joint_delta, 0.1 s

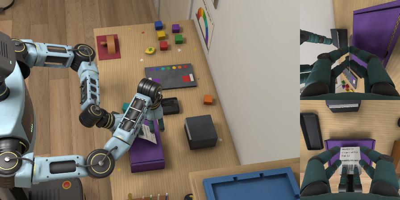R joints 78 6 -65 65 61 -101 143, 574 -17 182, 14 0 -99, -1 -100 0, 43, tips 18 -29 131, 19 30 131, -19 30 131, -19 -29 131. L joints 64 17 -85 112 13 -95 86, 506 -15 148, 79 -1 -61, -61 0 -79, 0, tips 19 4 130, 19 -8 130, -19 -7 131, -19 5 130. Torso joints 669. Base. Camera 378 -852 1492, 12 58 -80, 99 -16 2

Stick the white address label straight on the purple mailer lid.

R496499498496497506498498t500502500i500497500m500497500r500502500 L497502496497496506502501t500494497i500512494m500513494r500491496 B500500500
